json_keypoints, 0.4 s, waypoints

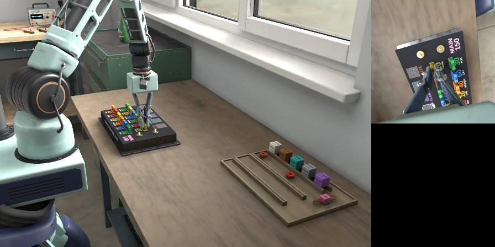R 387 323 73, -1 -2 -100, -100 1 1, 8. Base. Camera -14 -897 645, 38 83 -41, 91 -42 0
{"arm": {"points": [388.3, 324.9, 193.1, 400.8, 322.8, 73.0, 373.3, 323.0, 73.3]}, "base": [0.0, 0.0, 0.000]}

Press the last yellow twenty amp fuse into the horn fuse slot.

{"arm": {"points": [388.2, 324.7, 197.1, 407.4, 322.6, 76.9, 366.7, 322.9, 77.3]}, "base": [-0.1, -0.1, 0.000]}
